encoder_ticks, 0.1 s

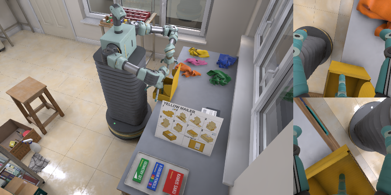R joints 85 14 -119 104 120 -96 4, 362 -107 811, -21 -31 -93, -45 87 -19, 142, tips 0 -92 141, 78 45 142, -79 46 141. L joints 76 37 -91 121 127 -134 -4, 387 214 887, -7 31 -95, 75 64 15, 142, tips 0 88 142, 73 -42 145, -74 -43 143. Torso joints 386. Base. Camera 752 -1170 2036, -27 61 -75, 93 37 -3
3020,2209,696,3236,3409,958,2092,142,0,-92,141,78,45,142,-79,46,141,2909,2471,1013,3421,3490,522,1998,142,0,88,142,73,-42,145,-74,-43,143,386,0,0,2048

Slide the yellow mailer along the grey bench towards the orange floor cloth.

3029,2192,684,3235,3432,925,2058,142,0,-88,143,74,43,144,-74,43,144,2970,2336,883,3339,3568,518,2128,142,0,90,142,77,-45,142,-78,-45,142,386,0,0,2048
